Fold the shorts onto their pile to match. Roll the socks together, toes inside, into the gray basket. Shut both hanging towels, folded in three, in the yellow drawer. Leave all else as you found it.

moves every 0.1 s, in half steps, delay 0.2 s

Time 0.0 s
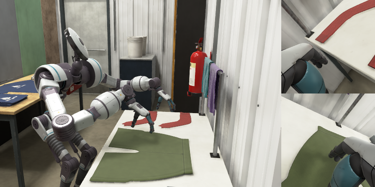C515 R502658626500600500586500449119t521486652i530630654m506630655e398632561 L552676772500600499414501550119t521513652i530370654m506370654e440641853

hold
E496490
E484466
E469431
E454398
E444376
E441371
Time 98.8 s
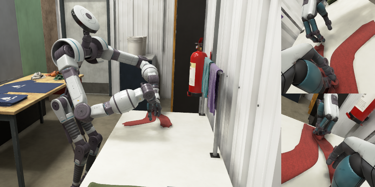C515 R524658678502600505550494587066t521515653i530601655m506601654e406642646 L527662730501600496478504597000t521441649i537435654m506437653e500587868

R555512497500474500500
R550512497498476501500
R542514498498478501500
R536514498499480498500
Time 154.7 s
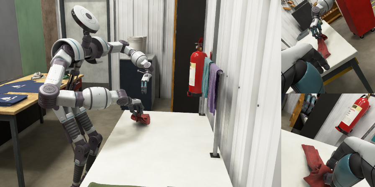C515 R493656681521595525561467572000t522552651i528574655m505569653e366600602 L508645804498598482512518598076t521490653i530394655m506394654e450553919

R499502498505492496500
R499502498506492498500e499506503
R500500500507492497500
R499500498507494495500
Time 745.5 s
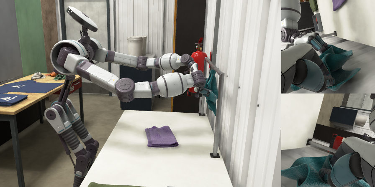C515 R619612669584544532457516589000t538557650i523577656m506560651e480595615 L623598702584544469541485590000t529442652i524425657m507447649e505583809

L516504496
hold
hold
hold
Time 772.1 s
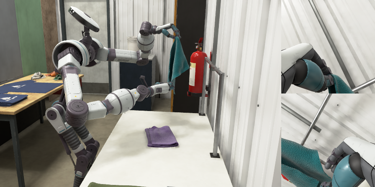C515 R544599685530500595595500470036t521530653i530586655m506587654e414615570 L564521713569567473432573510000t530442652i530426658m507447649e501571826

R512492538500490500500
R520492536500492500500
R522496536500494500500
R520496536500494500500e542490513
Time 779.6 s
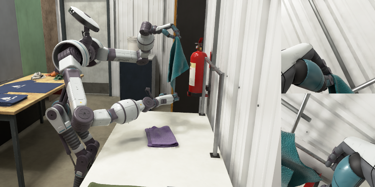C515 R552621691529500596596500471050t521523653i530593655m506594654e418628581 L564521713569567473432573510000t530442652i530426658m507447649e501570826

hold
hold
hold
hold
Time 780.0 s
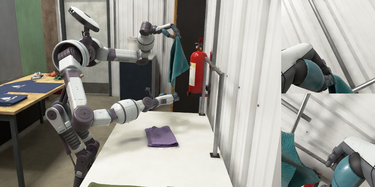C515 R552621691529500596596500471050t521523653i530593655m506594654e418628581 L564521713569567473432573510000t530442652i530426658m507447649e501570826

hold
hold
hold
hold
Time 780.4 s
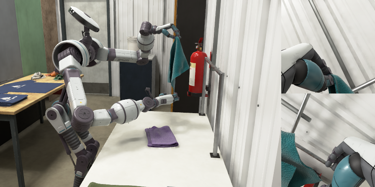C515 R552621691529500596596500471050t521523653i530593655m506594654e418628581 L564521713569567473432573510000t530442652i530426658m507447649e501570826

hold
hold
hold
hold
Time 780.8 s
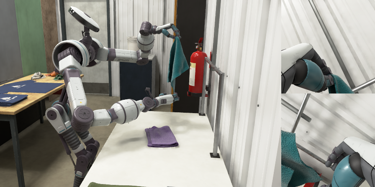C515 R552621691529500596596500471050t521523653i530593655m506594654e418628581 L564521713569567473432573510000t530442652i530426658m507447649e501570826

hold
hold
hold
hold
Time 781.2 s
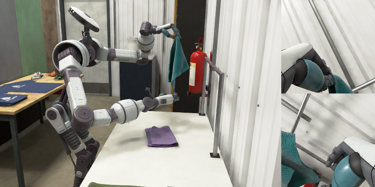C515 R552621691529500596596500471050t521523653i530593655m506594654e418628581 L564521713569567473432573510000t530442652i530426658m507447649e501570826

hold
hold
hold
hold
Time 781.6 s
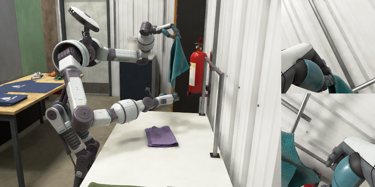C515 R552621691529500596596500471050t521523653i530593655m506594654e418628581 L564521713569567473432573510000t530442652i530426658m507447649e501570826

hold
hold
hold
hold
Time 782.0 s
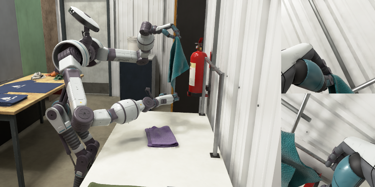C515 R552621691529500596596500471050t521523653i530593655m506594654e418628581 L564521713569567473432573510000t530442652i530426658m507447649e501570826

hold
hold
R506500506
R514500512
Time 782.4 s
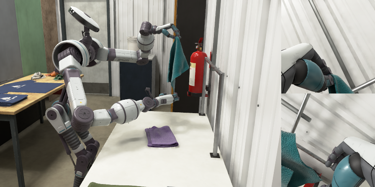C515 R552621691529500596596500471050t521523653i530593655m506594654e418628581 L564521713569567473432573510000t530442652i530426658m507447649e501570826

R520498520500502500500
R520498522500504500500
R520500526500504500500
R522498530500504500500e524516528
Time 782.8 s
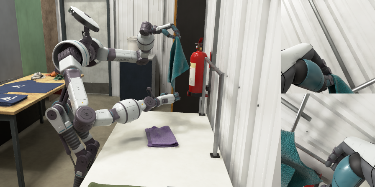C515 R555621694530500595595500470050t521523653i530593655m506594654e420628583 L564521713569567473432573510000t530442652i530426658m507447649e501570826

R522496534500504500500
R520496536500504500500
R518498536500504500500
R516494536500504500500
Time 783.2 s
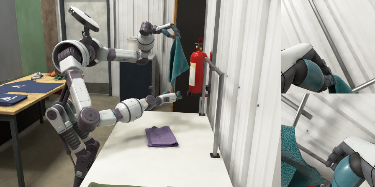C515 R559620700532500595595500468050t521523653i530593655m506594654e425632589 L564520713569567473432573510000t530442652i530426658m507447649e501570826

R514496532
R510496530500504500500t500502500i500498500m500499500
R508496526m499500500
R506496522t501507500i500496500m500498500
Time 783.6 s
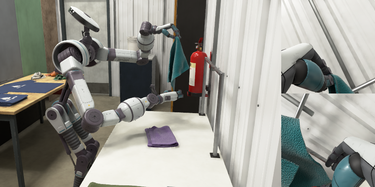C515 R563619707534500594594500466050t521523653i530593655m506594654e429636596 L564521713569567473432573509000t530442652i530426658m507447649e501570826

R504496512t500501500i500499500m500498500
Rt500503500i500497499
Rt500497500i500501500
Rt499500500i500498500m500499500
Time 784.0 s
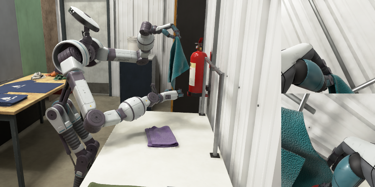C515 R564619711535500594594500465043t522527653i530590655m506592654e431638600 L564521713569567473432573509000t530442652i530426658m507447649e501570826

Rt500503500i500496500m500496500
Ri500495500m500496500
Rt500504500i500495500m500496500
Rt500503500i500496500m500496500
Rt500503500i500495500m500496500
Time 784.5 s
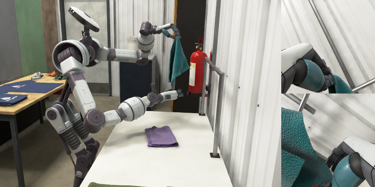C515 R564619710536500593593500464038t522529653i530586654m506588654e431639600 L564521713569567473432573510000t530442652i530426658m507447649e501570826

Rt500503500i500495500m500496500
Rt500503500i500495500m500496500
Rt500504500i500495500m500496500
Ri500495500m500496500
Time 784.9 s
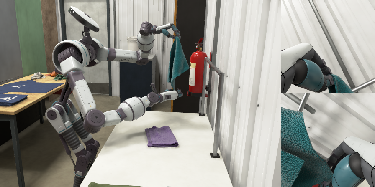C515 R564619710536500593593500464029t522533653i529580655m506583654e430639600 L564521713569567473432573510000t530442652i530426658m507447649e501570826

Rt500504500i500495500m500496500
Rt499504500i500495500m500496500
Rt499504500i500495500m500496500
Rt500504500i500495500m500496500
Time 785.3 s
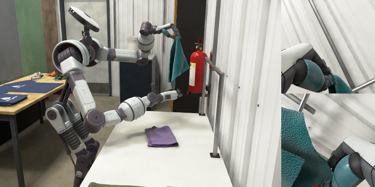C515 R564619710536500593593500464019t522537653i529574655m506578654e430639600 L564521713569567473432573510000t530442652i530426658m507447649e501570826

Rt500504500i500494500m500496500
Rt500504500i500494500m500496500
Rt500504500i500494499m500495500
Rt500505500i500495499m500495500
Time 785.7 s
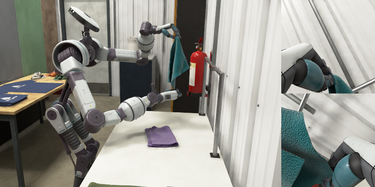C515 R564619710536500593593500464008t521542653i529568655m506573654e430639600 L564521713569567473432573510000t530442652i530426658m507447649e501570826

Rt500505500m500495500
Rt500506500m500495500
Rt500502499i500497499m500495500
Rm500495500
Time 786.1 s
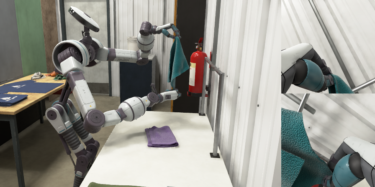C515 R564619710536500593593500464002t521544654i530565655m506567654e430639600 L564521713569567473432573510000t530442652i530426658m507447649e501570826

Rt501511497i500492497m500499499
Rt502524492i499485494m500496497
Rt504535486i499477490m501492495
Rt504537484i498475488m501491495
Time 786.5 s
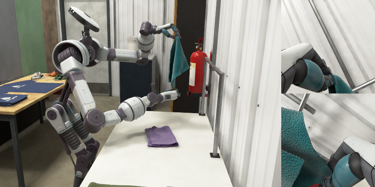C515 R564619710536500593593500464000t522544654i530564655m506562655e431639600 L564521713569567473432573510000t530442652i530426658m507447649e501570826

Rt504536484
hold
hold
hold
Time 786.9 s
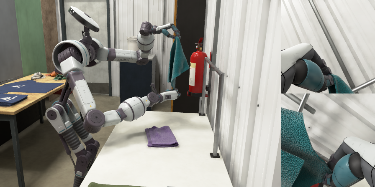C515 R564619710536500593593500464000t522548654i531564655m506561653e431639600 L564521713569567473432573510000t530442652i530426658m507447649e501570826

hold
hold
hold
hold
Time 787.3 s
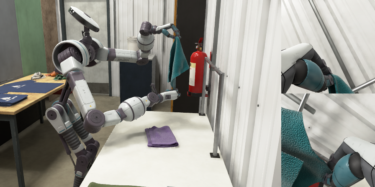C515 R564619710536500593593500464000t522548653i531564655m506561653e430639600 L564521713569567473432573510000t530442652i530426658m507447649e501570826

hold
hold
hold
L500500502
R498492492498502496500 L502500510
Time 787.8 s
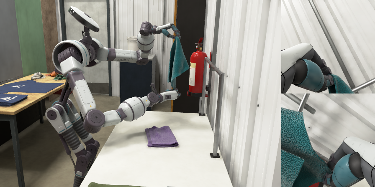C515 R564619710536500593593500464000t522548653i531564655m506561653e430639600 L564521713569567473432573510000t530442652i530426658m507447649e501570826

R498484482496504492500 L502500520500502500500
R496480476496504488500 L502500526
R494478476496502486500 L502500528
R494476476494502486500 L504502528
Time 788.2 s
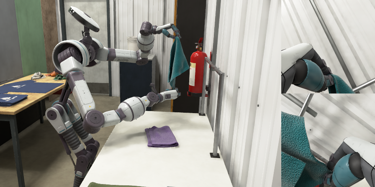C515 R564617708537500593593496463000t522548653i531564655m506561653e429639600 L564521715569567472432573510000t530442652i530426658m507447649e500570828

R496476476494504486500 L504502528
R496476474494504486500 L502504528500502502500
R496478476494504486500 L502502530
R496472474494504486500 L502502530500502500500
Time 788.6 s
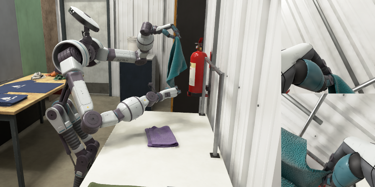C515 R563612703539500592591486461000t522548653i531564655m506561653e426640599 L565521721568567472432573510000t530442652i530426658m507447649e497572833

R496476474494504484500 L502504530e480502532
R496474472494504484500 L502506530500502500500e478500534
R496474474494504484500 L502506530
R496468474494506482500 L502506530500502500500
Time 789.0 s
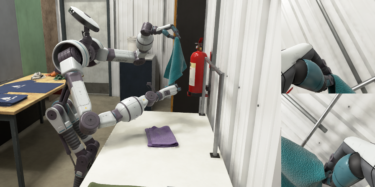C515 R562607697542500591588474460000t522548653i531564655m506561653e424641598 L565522727568567471432573511000t530442652i530426658m507447649e493572839

R494472474492506482500 L502508530
R494472474492506482500 L502506530500502500500
R496470474490506482500 L502508528
R496470476490504482500 L502510528500502500500
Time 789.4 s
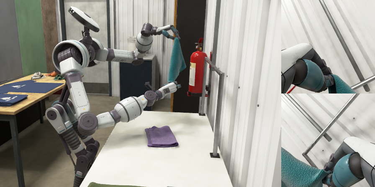C515 R561601692545500589583462458000t522548653i531564655m506561653e421643599 L566523733568567470433573512000t530442652i530426658m507447649e488573845

R496470474490506480500 L502510526500502500500
R496470474490506480500 L502510526500504500500
R496470476490506480500i497476489 L500510524
R496464476490506480500 L500510524
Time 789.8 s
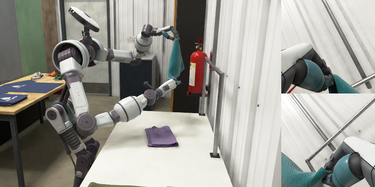C515 R560595686549500587575449458000t522548653i531564655m506561653e419644599 L566525739567567469433573513000t530442652i530426658m507447649e484574850

R496468478488506480500 L500512520500502502500
R496466480488506478500i498475488 L500512518500504502500
R496466480488506478500 L498510516e478498524
R496468484488508478500 L498512514500502500500
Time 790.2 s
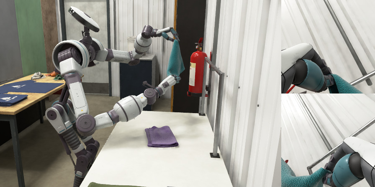C515 R560589681553501585565435460000t521548653i530563655m506560653e418645601 L566527743566568468433573514000t530442652i530426658m507447649e479575854

R496466484486508476500 L498512510500502500500
R496466486484508476500e506512520 L498516508500504500500
R496464484484508478500e510508516 L496516506
R496464486484508478500 L496518504500504500500
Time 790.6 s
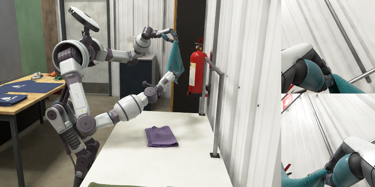C515 R559582678557500582552422464000t521548653i530563655m506560653e419647604 L566530746566568467433573515000t530442652i530426658m507448649e476576858

R496462486484508476500 L494518504
R496460486482508474500 L494520504498504500500
R496460488480508474500 L494524506498504500500
R496460486480508474500 L494526506498504498500
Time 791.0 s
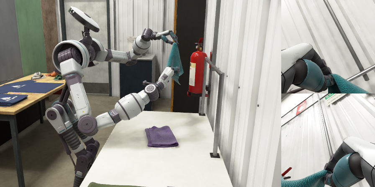C515 R559574675562500579536411471000t521548653i530563655m506560653e421648606 L565533746565567465434573517000t530442652i530426658m507448649e472577861

R496460488480508474500 L492528506498504498500
R494460488478510474500 L490528504498504498500
R494458488478510474500 L490530504498504498500
R494458488476510474500 L492532504496504500500
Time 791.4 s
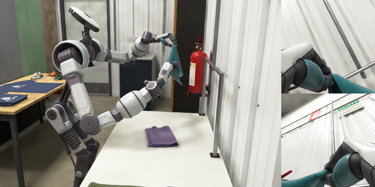C515 R558566672567499575518403483000t521549653i530563655m506560653e424648608 L563539748565566462435574517000t529442652i530426658m507448649e468580864

R494458488476510474500 L492532506496504500500e472508518
R496458490476510474500 L492534506496504498500e470508518
R496462490476508476500 L490534504e472508516
R496476494484506486500 L492522502498502498500
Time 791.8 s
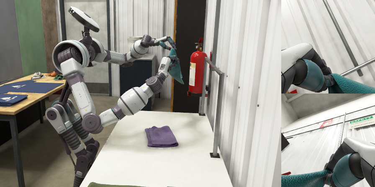C515 R557558669572499569499400499000t520549653i530563655m506560653e428645607 L562545748565565459436575517000t529442652i530426658m507448649e463582867

R498490496494502494500
hold
hold
hold
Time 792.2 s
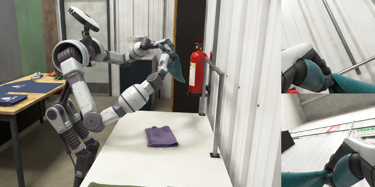C515 R557554668574498567490401508000t520549653i530563655m506560652e430642605 L560549749565563458437576517000t529442652i530426658m507448649e459584869

hold
R500498500498502498500 L500502502
R498484498488506490500 L496514502
R496470494480508482500 L492526504498502498500
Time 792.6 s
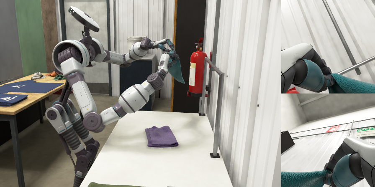C515 R557554668574498567490401508000t520549653i530563655m506560652e431642605 L560549749565563458437576517000t529442652i530426658m507448649e459584869

R494460492474510478500 L490534504496504498500
R494464494472512478500e518476480 L490536504494504498500
R494462496472512478500e518474478 L490534502
R494466496472510478500e516472476 L490534502496502498500
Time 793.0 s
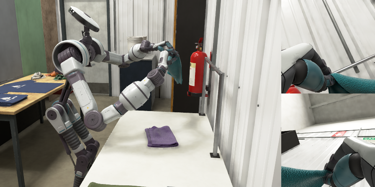C515 R556548667578498562479405522000t520549653i530563655m506560652e433639603 L559554749565562456438577516000t529442652i530426658m507448649e455585871

R496464496472510478500e514464470 L490530504496502498500
R496470496472510480500e512464470 L492534504496502498500
R496470500474512482500 L492530502496502498500
R494472500474512482500 L492530500496502498500
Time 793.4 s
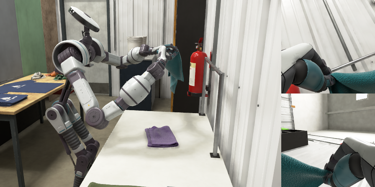C515 R556541666582497556468415542000t520550653i530563655m506561653e436633598 L557560750565560453439578515000t529442652i530426658m507448649e450589873

R496472500474512482500 L492528500496502500500
R496474502474510484500 L492528500496502500500
R496474504474510486500 L492526498496502498500
R496474504474510486500 L492526496496502498500
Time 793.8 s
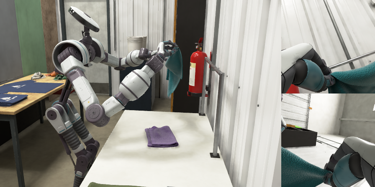C515 R555535666587496550462429559000t520550653i530563655m506561653e438626592 L555566750565558450440579514000t529442652i530426658m507448649e446593873

R496476504474512486500 L492524494496500498500
R496476506474512486500 L492524492496500500500e490524494
R496478506474512488500 L492526490496500500500e492524494
R496478508474510488500 L492524490496500500500
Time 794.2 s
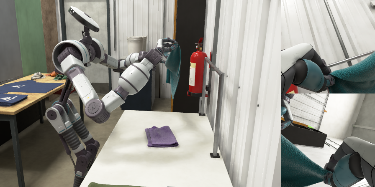C515 R554530666590495544461445574000t519550653i530563655m506561653e439617585 L554571749565556448441580511000t529442652i530426658m507448649e443598873

R496480508476510490500 L492524488494500498500
R496478508476510490500 L492522486
R498480510476510490500 L492524484496502498500
R496480512476510490500 L492522484496502500500
